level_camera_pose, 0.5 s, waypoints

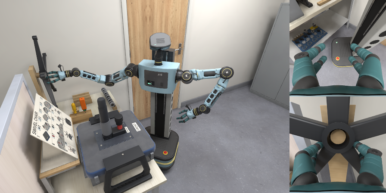R -801 559 1222, -89 1 -45, -45 0 89, 61, tips 18 -37 130, 19 40 131, -19 67 130, -19 -65 131. L 284 886 1094, -73 60 33, 41 0 91, 59, tips 19 38 131, 19 -37 131, -19 -37 131, -19 37 131. Base. Camera 1635, -1 52 85, 100 2 0
R300640555411501455455500589061t500500500i500500500m500500500r500500500 L571722524427560533541500591059t500500500i500500500m500500500r500500500 B500500500

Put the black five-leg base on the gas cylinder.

R314639562411502455455500589048t500530491i500455486m500448502r500548503 L571722524427560532541500591060i500499500
